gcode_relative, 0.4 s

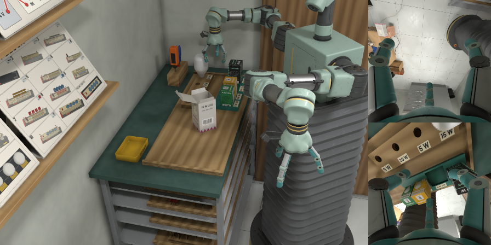R 189 -658 205, 1 2 -100, -100 6 -1, 88, tips 0 -52 146, 45 26 146, -45 26 146. L 424 437 357, 0 0 -100, 0 -100 0, 142, tips 0 82 147, 71 -41 147, -71 -41 147. Base. Camera 1047 1276 1241, -26 -78 -57, -93 36 -6

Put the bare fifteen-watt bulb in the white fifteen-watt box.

T1 G91 G1 X19.1 Y-89.9 Z0.7 A-0.3 B0.4 C3.3 S91.6
T1 M100 (thumb) 0.0 -1.0 0.0
T1 M100 (index) 1.2 1.1 0.0
T1 M100 (middle) -1.0 0.9 0.0
T2 G91 G1 X-0.2 Y0.3 Z-0.1
